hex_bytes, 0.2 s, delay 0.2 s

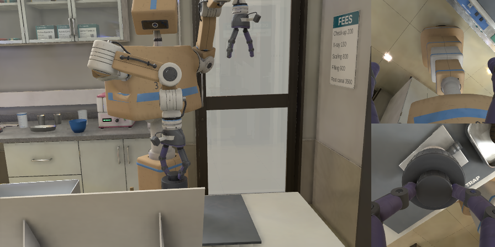R -48 362 971, 0 100 1, -75 0 66, 36, tips 0 -26 146, 0 27 146. L 215 2 1294, 1 100 -2, -71 0 -71, 126, tips 0 75 146, 0 -74 147. Base. Camera 496, -1 20 98, 100 3 0

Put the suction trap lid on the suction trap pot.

7FF8028048037F8CF1D4D800800800800800800800800800800800800000800800800800800800800800800
